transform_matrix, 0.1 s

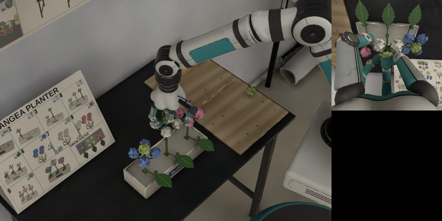R 564 184 251, 0 -1 -100, 92 40 0, 55, tips 0 -57 147, -11 4 126, 16 23 147, 12 -17 100, -25 -7 147. Base. Camera 37 1121 1545, 32 -56 -76, -87 -49 0
matrix: -0.395 0.919 -0.001 0.564 0.919 0.395 -0.005 0.184 -0.004 -0.003 -1.000 0.251; gripper: 0.055; thumb: 0.000 -0.057 0.147; index: -0.011 0.004 0.126; middle: 0.016 0.023 0.147; ring: 0.012 -0.017 0.100; little: -0.025 -0.007 0.147
base: 0.000 0.000 0.000

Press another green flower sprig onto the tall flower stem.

matrix: -0.396 0.918 -0.005 0.563 0.918 0.396 -0.006 0.184 -0.003 -0.006 -1.000 0.240; gripper: 0.053; middle: 0.015 0.021 0.146; ring: 0.012 -0.017 0.103; little: -0.020 -0.004 0.145
